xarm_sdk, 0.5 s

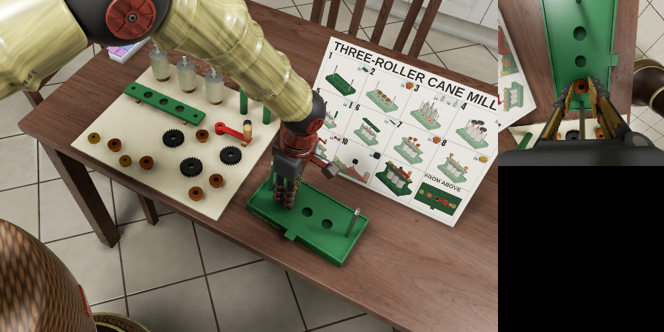R 676 46 54, 1 0 -100, -88 -48 -1, 31. Camera 356 -373 898, 26 51 -82, 90 -44 1
arm.set_servo_cartesian([676.1, 46.3, 53.9, -179.5, -0.2, -61.1])
arm.set_gripper_position(200)

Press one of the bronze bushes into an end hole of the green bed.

arm.set_servo_cartesian([675.7, 46.3, 54.8, -179.5, -0.1, -61.2])
arm.set_gripper_position(297)
